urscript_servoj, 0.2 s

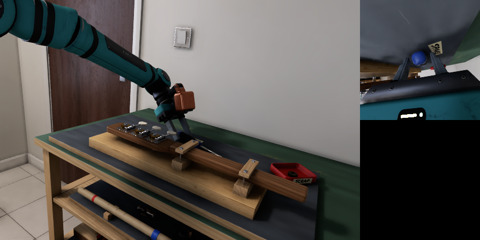R joints 8 18 95 -45 79 112, 762 -257 39, -20 -68 -71, 96 -28 0, 52. Camera 66 -582 335, 86 42 -30, 47 -88 11
servoj([0.1408, 0.3128, 1.6538, -0.7903, 1.3865, 1.9539])
rq_move(134)

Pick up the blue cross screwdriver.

servoj([0.1467, 0.3141, 1.6606, -0.7934, 1.3758, 1.9562])
